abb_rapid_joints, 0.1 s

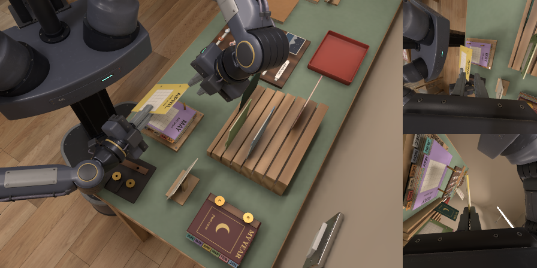R joints 39 98 60 96 -16 49 -46, 362 98 952, -40 92 -4, -53 -20 83, 2. L joints 2 40 3 75 -5 97 -59, 445 198 1072, -53 -24 -82, 75 33 -58, 18. Torso joints 582. Base. Camera 827 -42 1654, -41 26 -87, 56 83 -1
T_ROB_R: MoveAbsJ [39.4,98.0,60.5,96.0,-15.8,48.8,-45.8], vmax, fine, tool0;
T_ROB_R: g_MoveTo 1.9;
T_ROB_L: MoveAbsJ [2.1,39.6,2.6,74.7,-4.8,97.5,-59.2], vmax, fine, tool0;
T_ROB_L: g_MoveTo 18.0;
Set_torso [582.0];
Set_base [0.0,0.0,0.0];

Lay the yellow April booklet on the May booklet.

T_ROB_R: MoveAbsJ [38.4,96.0,57.2,96.6,-13.0,46.6,-38.8], vmax, fine, tool0;
T_ROB_R: g_MoveTo 0.0;
T_ROB_L: MoveAbsJ [0.8,33.6,1.9,80.6,-9.0,89.1,-58.9], vmax, fine, tool0;
